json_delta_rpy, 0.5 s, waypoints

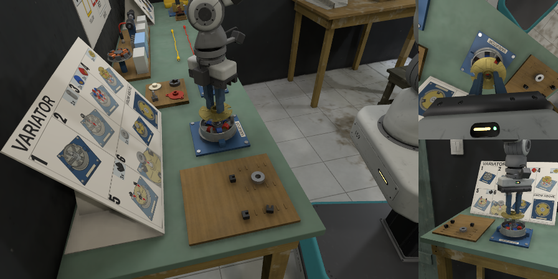R 570 -3 94, 0 1 -100, -76 65 1, 23. Camera 531 534 451, 9 -75 -66, -100 -4 -9

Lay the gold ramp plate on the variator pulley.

{"arm": {"position": {"x": -0.7, "y": -4.8, "z": -34.0}, "rotation": {"roll": -0.2, "pitch": 0.5, "yaw": -0.5}, "grip": 0.00}}
